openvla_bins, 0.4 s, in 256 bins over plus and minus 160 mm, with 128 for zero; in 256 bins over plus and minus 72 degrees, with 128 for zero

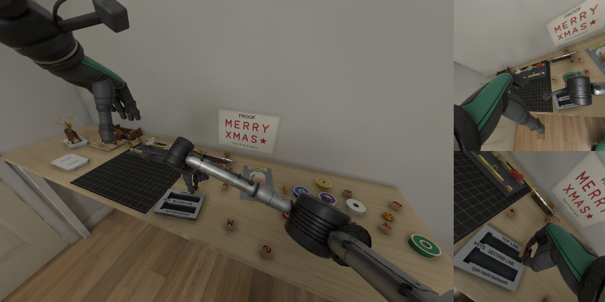R -118 132 547, -3 89 45, 17 -44 88, 10, tips 15 29 125, 16 65 126, 7 44 64, -10 41 57, -22 41 52. L -224 -57 328, -1 84 54, 9 54 -84, 96, tips 15 12 123, 21 -106 124, 4 -106 125, -13 -107 122, -28 -104 102. Base. Head -5 26. Camera 475, 1 -84 -54

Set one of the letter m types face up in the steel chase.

125 132 126 128 129 129 0 128 128 128 128 128 128 128 129 127 127 130 127 128 128 128 128 128 128 128 128 128 255 128 128 128 128 128 128 128 128 128 128 128 128 128 128 128 128 128 128 128 128
